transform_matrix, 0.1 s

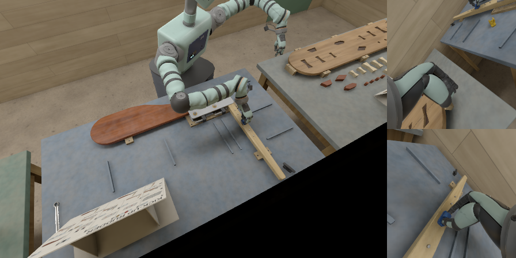R 568 -204 58, 0 0 -100, 87 -49 0, 3, tips 13 27 104, 14 47 104, 5 37 58. L 503 309 113, 0 0 -100, -78 63 0, 0, tips 17 -37 68, 14 -40 105, 5 -36 62. Base. Camera 680 -773 845, -32 41 -85, 81 59 -3
right matrix: 0.492 0.870 0.001 0.568 0.870 -0.492 -0.002 -0.204 -0.002 0.002 -1.000 0.058; gripper: 0.003; thumb: 0.013 0.027 0.104; index: 0.014 0.047 0.104; middle: 0.005 0.037 0.058
left matrix: -0.625 -0.781 0.003 0.503 -0.781 0.625 -0.001 0.309 0.000 -0.003 -1.000 0.113; gripper: 0.000; thumb: 0.017 -0.037 0.068; index: 0.014 -0.040 0.105; middle: 0.005 -0.036 0.062
base: 0.000 0.000 0.000

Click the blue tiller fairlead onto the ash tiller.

right matrix: 0.492 0.871 0.001 0.569 0.871 -0.492 -0.003 -0.204 -0.002 0.002 -1.000 0.062; gripper: 0.011; thumb: 0.012 0.021 0.104; index: 0.013 0.054 0.105; middle: 0.005 0.037 0.060
left matrix: -0.625 -0.781 0.003 0.503 -0.781 0.625 -0.001 0.310 -0.001 -0.002 -1.000 0.113; gripper: 0.001; middle: 0.005 -0.036 0.063
